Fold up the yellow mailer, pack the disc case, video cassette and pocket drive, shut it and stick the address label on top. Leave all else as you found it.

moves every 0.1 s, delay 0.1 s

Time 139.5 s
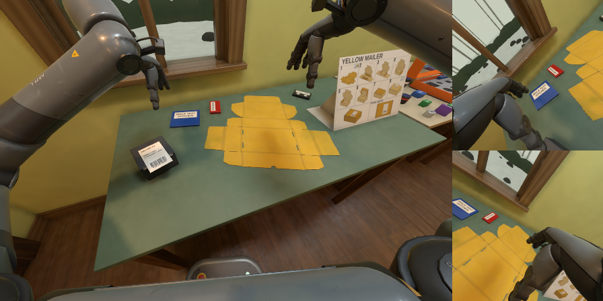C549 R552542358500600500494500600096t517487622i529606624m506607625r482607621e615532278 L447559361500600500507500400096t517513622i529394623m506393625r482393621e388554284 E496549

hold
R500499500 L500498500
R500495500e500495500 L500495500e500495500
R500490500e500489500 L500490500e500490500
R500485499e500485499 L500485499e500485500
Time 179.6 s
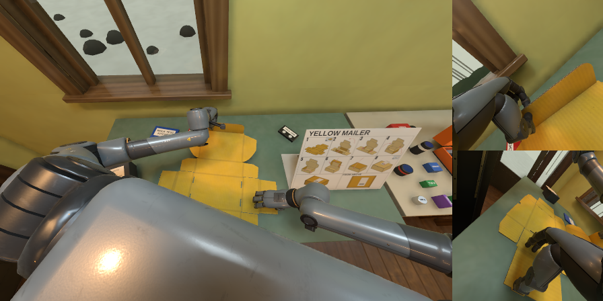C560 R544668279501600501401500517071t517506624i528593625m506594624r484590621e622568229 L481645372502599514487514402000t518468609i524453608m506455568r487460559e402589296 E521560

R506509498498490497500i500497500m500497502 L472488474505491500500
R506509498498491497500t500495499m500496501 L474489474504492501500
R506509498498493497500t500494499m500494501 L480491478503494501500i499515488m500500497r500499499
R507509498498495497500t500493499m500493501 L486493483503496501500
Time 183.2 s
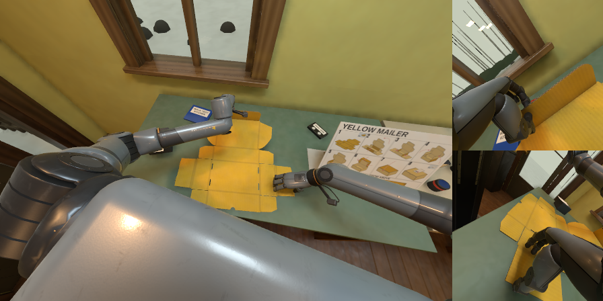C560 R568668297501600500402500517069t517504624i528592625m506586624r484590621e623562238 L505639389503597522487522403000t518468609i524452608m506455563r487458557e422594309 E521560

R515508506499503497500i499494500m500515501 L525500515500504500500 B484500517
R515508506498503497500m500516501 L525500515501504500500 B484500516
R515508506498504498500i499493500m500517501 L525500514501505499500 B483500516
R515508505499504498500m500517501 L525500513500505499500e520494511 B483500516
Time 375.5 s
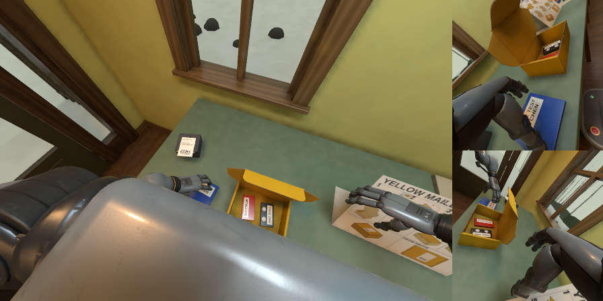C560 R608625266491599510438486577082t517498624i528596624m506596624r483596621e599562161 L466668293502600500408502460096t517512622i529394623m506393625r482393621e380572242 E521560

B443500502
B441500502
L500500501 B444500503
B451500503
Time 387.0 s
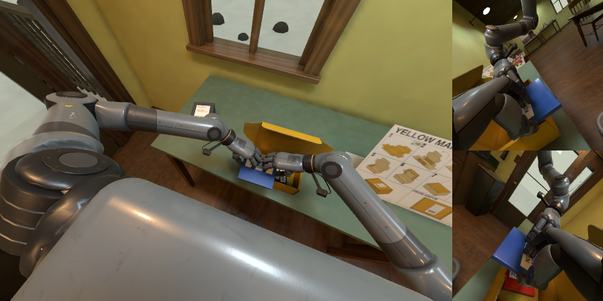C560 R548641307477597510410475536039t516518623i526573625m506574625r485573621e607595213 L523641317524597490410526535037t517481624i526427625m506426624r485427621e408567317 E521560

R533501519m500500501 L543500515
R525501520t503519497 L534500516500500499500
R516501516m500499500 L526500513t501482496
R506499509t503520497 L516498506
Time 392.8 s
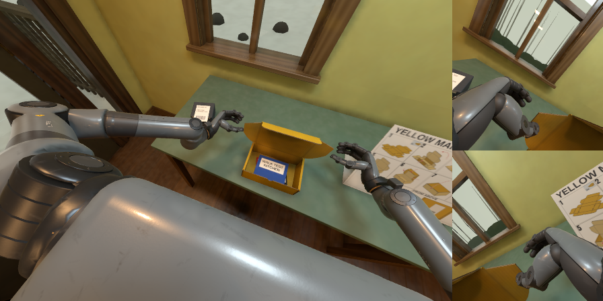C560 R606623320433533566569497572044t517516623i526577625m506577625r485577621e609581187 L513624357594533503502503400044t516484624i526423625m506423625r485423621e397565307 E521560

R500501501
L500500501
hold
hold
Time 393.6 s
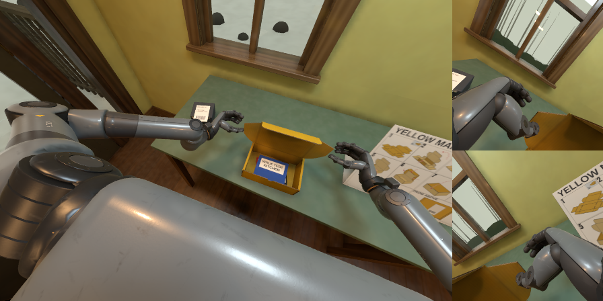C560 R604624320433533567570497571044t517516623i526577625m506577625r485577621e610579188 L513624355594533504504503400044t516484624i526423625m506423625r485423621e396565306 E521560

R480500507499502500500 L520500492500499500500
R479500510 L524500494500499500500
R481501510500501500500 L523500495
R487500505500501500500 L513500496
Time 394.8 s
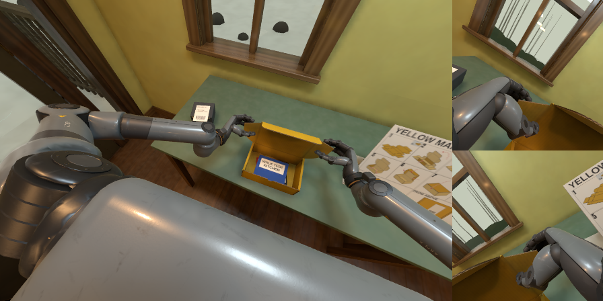C560 R593624324436533569573497569039t517518623i526574625m506575625r485574621e620565199 L524624351594533507506502400039t517481624i526426625m506425625r485425621e403571311 E521560

R500500500t500504500i499494500m500495500r501494500 Lt500495500i500505500m500505500r500505500
Rt500504500i499494500m500495500r501494500 Lt500495500i500505500m500505500r500505500
Rt500504500i499494500m500495500r501494500 Lt500495500i500505500m500505500r500505500
R500499499t500504500i499494500m500495500r501494500 Lt500495500i500505500m500505500r500505500
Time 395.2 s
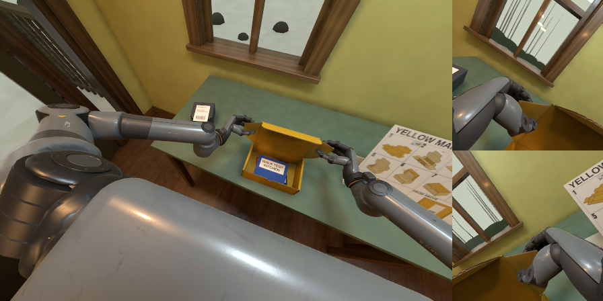C560 R593624324436533569573497569027t517524624i525566625m506568625r486566621e620565199 L524624351594533507507502400027t517475624i525432625m506432625r486432621e403571311 E521560

R500500499t500504500i499494500m500495500r501494500 Lt500495500i500505500m500505500r500505500
R500500500500502500500t500504500i499493500m500495500r501494500 L500501499500498499500t500495500i500505500m500505500r500505500
R499500500500507500500t500504500i499493500m500495500r501494499 L500501498500493499500t500495500i500505500m500505500r500505500
R499500499500511500500t500505500i499493499m500495500r501494499 L500500498500489500500t500495500i500505500m500505500r500505500
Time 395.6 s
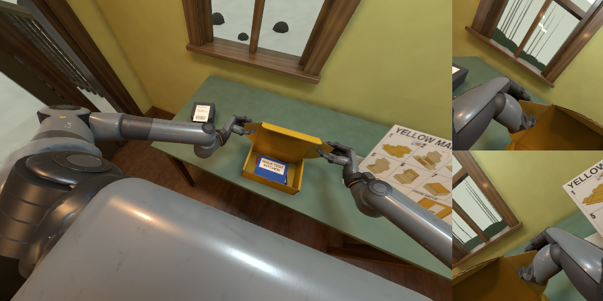C560 R593624324438533571575497567016t517528624i525559625m506562625r486559621e621565200 L524624351594533510510502400015t517469624i525438625m506438625r486438621e403572311 E521560

R498500498500511500500t500505500i499493499m500495500r501494500 L501499498500489500500t500495500i500505500m500505500r500505500
R497500497500511500500t499500500m500495500r500501500 L501500498500489500500t500494500i500505500m500505500r501506500
R497501497500511501500m500495500r500501499 L501500498500488500500t500496500i499505500m500505500r500500499
R497501497500511501500t500499500i500501500m500495500r500501499 L501500497500489499500t500500499i499506500m500506500r500500499
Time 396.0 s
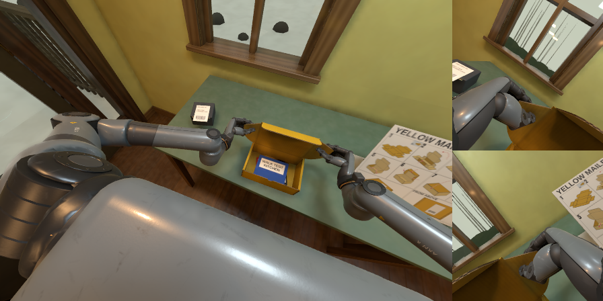C560 R593624324451533581585497553007t517530624i524552625m506556625r487557622e621564201 L524624351591533526527503404004t516465624i524444625m506444625r486441622e405577310 E521560

R497500497500510500500t501506499i500498499m500499499r500499500 L501500497500490499500t501493498i500502499m500501499r500503499
R497500497500507500500t501514497i499494498m500499499r500499500 L501500497499493500500t502485495i500505497m500502498r500503499
Rt502520494i499489496m500498498r500497499 Lt503477492i499508496m500503497r500503499
Rt502520493i499489496m500497498r500496498 L500500500500499500500t503478492m500505497r500505498
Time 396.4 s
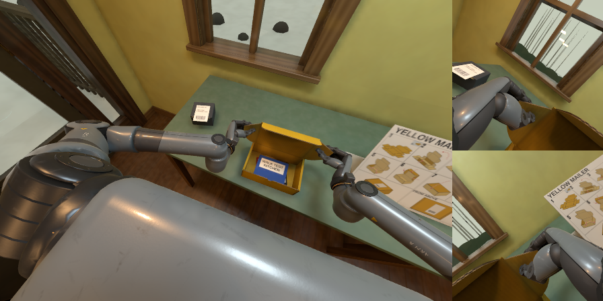C560 R592624322461533586591498542003t517533624i524551624m506554624r486557621e620567201 L524624349587533537538502408001t516463624i524447624m506445625r486441622e408583309 E521560

Rt502517495i499491497m500496499 Li499508497m500506497r500505498
Rt502514495i499493497m500498499
Rt502516495i499492497m500498499
Rt502514495i499493497r500499500 Lt502484494i499506497m500505497r500503499
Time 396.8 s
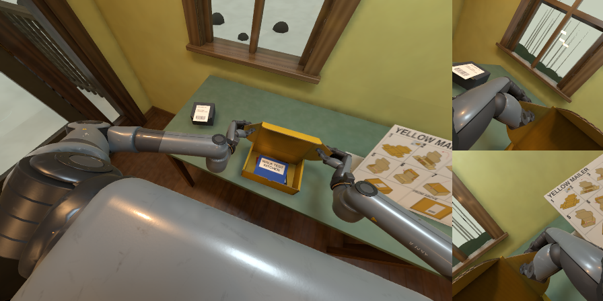C560 R592624323461532586591498542000t517534623i524549624m506552623r487555620e620567202 L524624349587532537538502408000t516462624i524447624m506445624r486441621e409583309 E521560

R500500501t501506499i500498499m500499500 Lt501494498i500502499m500502499r500501500
Rt500499500i500501500m500501500r500501500 Lt500501500i500499500m500499500r500499500
Rt500499500 Lt500501500i500499500m500499500r500499500
R500500500t500499500i500502500m500502500r500502500 L499500500t500501500i500498500m500498500r500498500
Rt500498500i500502500m500503500r500503500 Lt500502500i500498500m500498500r500498500
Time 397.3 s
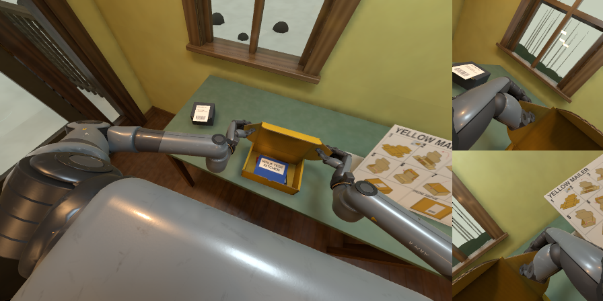C560 R592624323461533586591498542004t516531624i524551624m506553624r487557620e620567202 L524624350587532537538502408003t516464624i524446624m506443625r486439621e409583309 E521560

Rt500496500i501506500m500507501r499505500 Lt500505500i501494500m500495500r500496499
Rt500490500i502518501m500513501r499507499 Lt501511500i501489501m500490500r499494499
Rt501483499i502525499m500516501r499514500 L500500500t501516500i501484501m500486500r499488499
Ri502520499m500516500r499513501 Lt501515500i502484501m500485500r498483500
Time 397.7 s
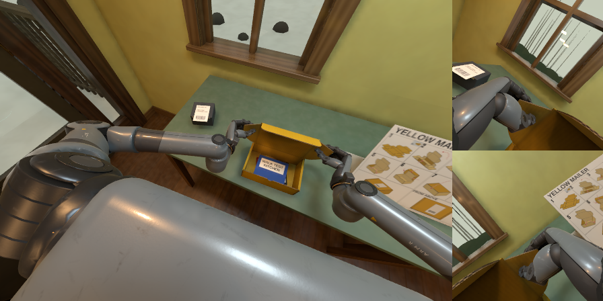C560 R592624323461533586591498542016t516527624i525558625m506560624r486562620e620567201 L524624350587532537539502408014t516469624i525440624m506438625r486435621e409583309 E521560

Rt500493500i501510500m500511500r499512501 Li501489500r499489500
Rt500501500i500502501r499506500 Lt500504500r500496500
Lr500502500
Rt500502500
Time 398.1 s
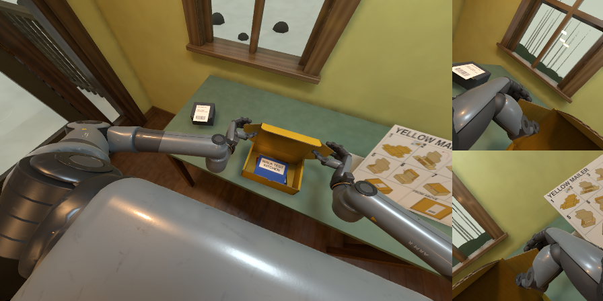C560 R592624323461532586591498542046t517515623i526578625m506576624r485577621e620567202 L524624350587532537539502408043t517483624i526424625m506423625r484421621e409583309 E521560

hold
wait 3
R501500499500499500500 L500500500500501500500
R507500498501488500500 L494500503501512500500
R514499495501477499500 L487500505501523500500
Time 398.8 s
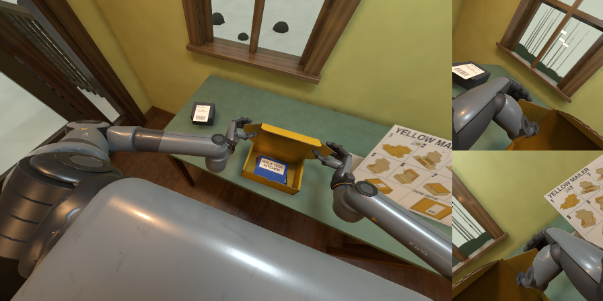C560 R592624322458532585589498545044t517516623i526577625m506577624r485577621e620567201 L524624349588532534536502407044t517484624i526423625m506423625r485423621e408583309 E521560

R517500490499482499500 L480500504500519501500
R518501486498493500500 L476501503
R520501484 L474500503
R522500484 L474500503
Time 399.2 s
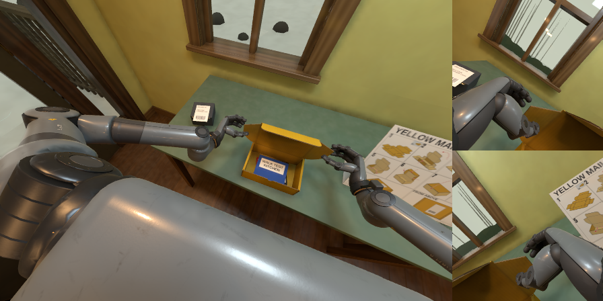C560 R599624317442533574578498562044t517516623i526577625m506577624r485578621e621560196 L515624351593533515515503401044t517484624i526423625m506423625r485423621e399570307 E521560

R520500487 L477501503
R515500490501500500500 L482501502
R508500494 L489500502
hold
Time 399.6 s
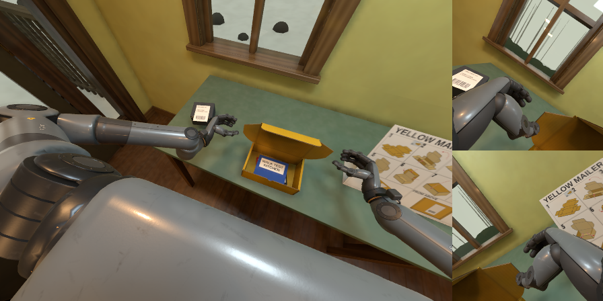C560 R607624312442533574578498562044t517516623i526577625m506577624r485578621e619557191 L506624352593533515515503401044t517484624i526423625m506423625r485423621e393564303 E521560

hold
hold
R494500505501497499500 L506501500501503499500
R488501510502494499500 L512501500502506499500
R485501512502494499500 L514500500503507500500
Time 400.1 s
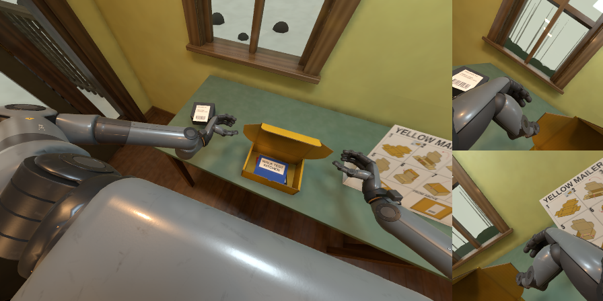C560 R606624313441533574577496564044t517516623i526577625m506577624r485578621e619558191 L507624352594532514513503401044t517484624i526423625m506423625r485423621e393564303 E521560

R484500512502494498500 L514500500503506500500
R483500512502497499500 L518500498
R480500512 L522499496
R479500512500501500500 L524499496
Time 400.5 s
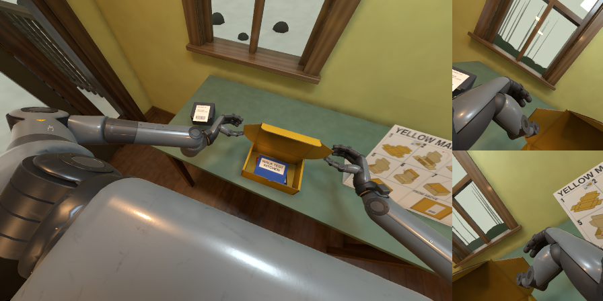C560 R599624318436531570572493569044t517516623i526577625m506577624r485578621e618565193 L514624352595531507505507400044t517484624i526423625m506423625r485423621e396568305 E521560

R481499512 L523500496500499500500
R488499508 L514500497
hold
hold
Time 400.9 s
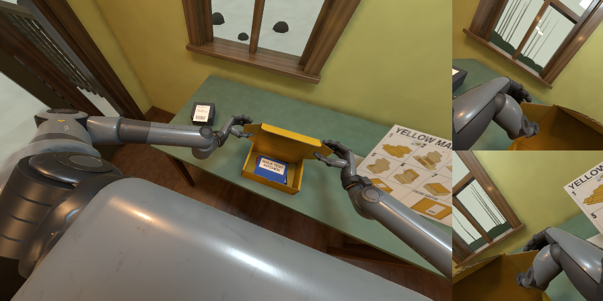C560 R591624323436531571573493568044t517516623i526577625m506577624r485578621e619566198 L522624350595531508506507400044t517484624i526423625m506423625r485423621e401573308 E521560

hold
hold
hold
hold
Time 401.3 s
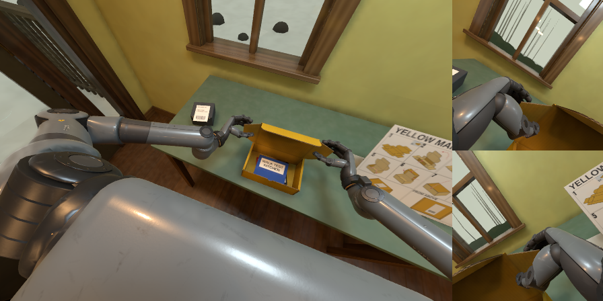C560 R591624323436531570572493569044t517516623i526577625m506577624r485578621e620566198 L522624350595531508506507400044t517484624i526423625m506423625r485423621e401573309 E521560

R501500500
hold
hold
hold
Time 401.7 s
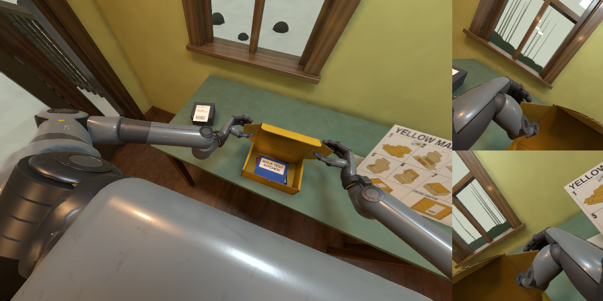C560 R591624323436531570572493569044t517516623i526577625m506577624r485578621e620566198 L522624350595531508506507400044t517484624i526423625m506423625r485423621e401573309 E521560

R500499500t500505500i499495500m500495500r500495500 L500499500t500494500i499506500m500505500r500505500
hold
Ri499495500m500495500r500495500 Lt500494500i499506500m500505500r500505500
Rt500504500i499494500m500495500r500495500 L500500500t500494500i499506500m500505500r500505500
Ri499494500m500495500r500495500 Li499506500m500505500r500505500
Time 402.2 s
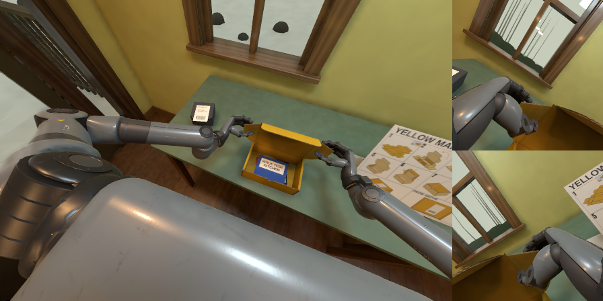C560 R591624323436531570572493569034t517521623i526571625m506572624r485572621e620566198 L522624350595531508506507400032t517478624i526430625m506428625r485428621e401573309 E521560

Rt500504500i499494500m500495500r500495500 Lt500495500i499506500m500505500r500505500
Rt500504500i499494500m500495500r500495500 Lt500495500i499506500m500505500r500505500
R500500500500501500500t500504500i499494500m500495500r500496500 L500500500500499499500t500495500i499506500m500505500r500505500
R499500499500505500500t500504500i499494500m500495500r500496500 L500500499500495499500t500494500i499506500m500505500r500505500
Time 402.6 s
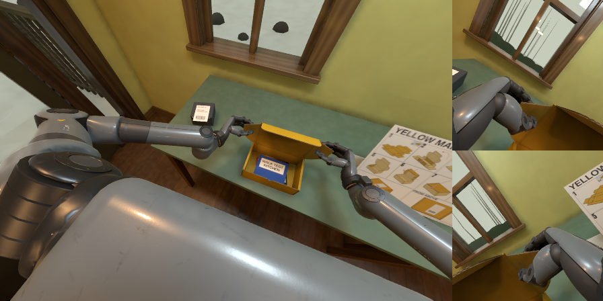C560 R592624323436531571573493568023t517525624i525564625m506565625r486566621e620566198 L522624350595531508507507400019t517472624i525437625m506435625r486434621e401573309 E521560

R498500499500509501500t500504500i499494500m500495500r500496500 L500500498500491500500t500494500i499507500m500506500r500505500
R498500499500511501500t500504500i499494500m500495500r500496500 L501500498500489500500t500494500i499507500m500506500r500505500
R499500499500511501500t500505500i499493500m500495500r500495500 L501500498499489499500t500494499i499507499m500506499r500505500
R499500499501511501500t500505500i499494499m500495500r500495500 L501500499499489499500t500494499m500506499r500499500
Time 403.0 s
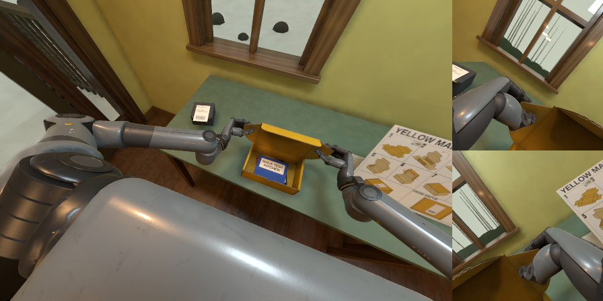C560 R591624323447531579581494558011t517530624i524556625m506559625r486561621e620566200 L522624350593531521520506402005t517465624i524445625m506442625r486440621e403576308 E521560

R498501499500511501500t500505500i500497499m500495500r500495500 L501500499500488499500t500499500i500502500m500505500r500498500
R498501498500511501500t499500500m500495500r500495500 L501500498500489499500m500504500e509514499
R497500498500509500500t500505498i500497499m500500499r501492500 L501500498500491499500t501491497i500506498m500500499r500501500
R498501499500505500500t501512496i499492497m500499498r500498499 L501501499t502483494i499511495m500501498r500502499
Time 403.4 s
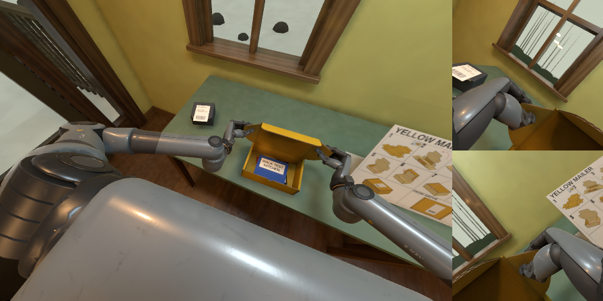C560 R591624322460530587590495544004t517532624i524553625m506553625r487556621e620569200 L522624350589529536536505407004t516466625i524445626m506446625r486439621e406582307 E521560

Rt502519494i499489496m500497498r500496498 L501501500500498500500t503476491i499514494m500502498r500503499
Rt502520493i499490496m500496498r500495498 Lt503478492i499511495m500504498
Rr500496498
R501500501i499490496 Lt503480492
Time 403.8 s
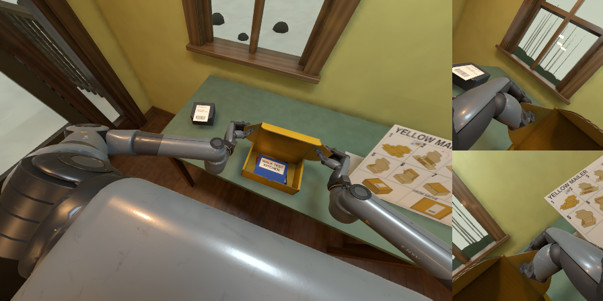C560 R591624322462530588591495541000t517535623i524550624m506553623r487555621e619570201 L523624349588529538538505408000t516463624i524448624m506446624r486441620e408584307 E521560

Rt501512496i499494498m500498499r500498499 L499500501t502487496i499507498m500503499
Rt500503499i500499499m500499500r500499500 Lt500497499i500502499m500501499
Rt500499500i500501500m500501500r500501501 Lt500501500i500500499m500499500r500499500
Rt500499500i500502500m500502500r500502500 Lt500501500i500499500m500498500r500498500
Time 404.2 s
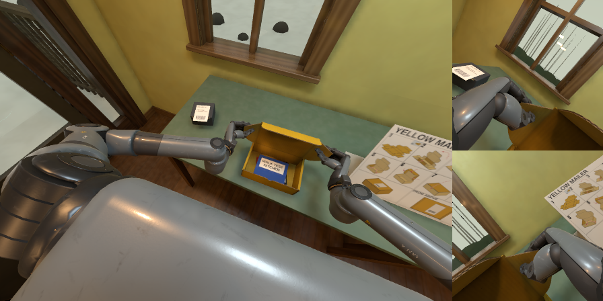C560 R591624322462530588591495541001t517534623i524551624m506553624r487555621e619570201 L523624349588529538538505408001t516464624i524448625m506445624r486442620e408584307 E521560

Rt500499500i500502500m500503500r500502500 Lt500501500i500498500m500498500r500497500
Rt500498500i500502500m500503500r500502500 Lt500502500i500498500m500497500r500497500
Rt500493500i501510500m500508501r499506499 Lt500506500i501490500m500493500r499493500
Rt500486500i502519500m500514501r499512499 L500500500t501513499i502482499m500488500r499489500
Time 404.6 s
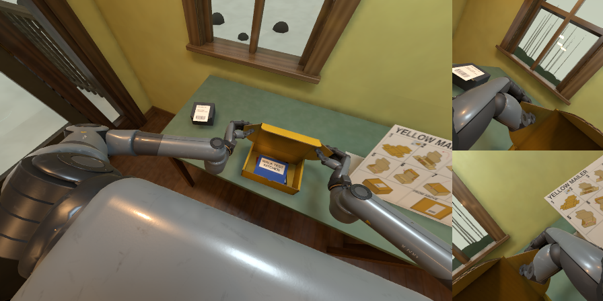C560 R591624322462530588591495541007t517531623i524554624m506556623r486558622e619570200 L522624349588529538539505408007t516467624i524445625m506442624r486438620e407584307 E521560

Rt501481500i502525499m500516501r498518499 Lt501516499i502479499m500484500r499488501
Rt500488500i502517500m500514500r499513500 Lt500513500i501485500m500486501r499487501
Rt500496500i501507500m500509500r499509500 Lt500507500i501493500r499491500
Rt500502500i500500501r500503500 Lr500496500
